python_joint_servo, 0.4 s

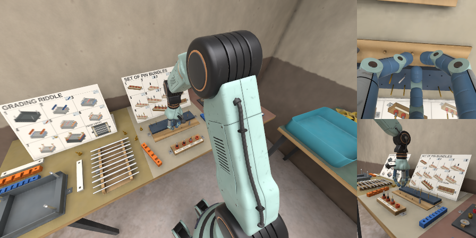R joints 16 20 103 5 48 -73, 445 -127 84, 0 2 -100, 59 81 2, 13, tips 0 -14 146, 13 7 146, -13 7 147. Torso joints 237. Base. Camera 38 160 638, 56 -44 -71, -62 -79 0
arm.servo_j([0.279, 0.345, 1.804, 0.083, 0.834, -1.276])
arm.gripper.move(0.013)
arm.move_thumb(0.000, -0.014, 0.146)
arm.move_index(0.013, 0.007, 0.146)
arm.move_middle(-0.013, 0.007, 0.147)
torso.move(0.237)
base.move(0.000, 0.000, 0.000)

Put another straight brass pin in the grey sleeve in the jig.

arm.servo_j([0.173, 0.528, 1.467, 0.046, 0.982, -1.214])
arm.move_index(0.013, 0.007, 0.147)
arm.move_middle(-0.013, 0.008, 0.147)
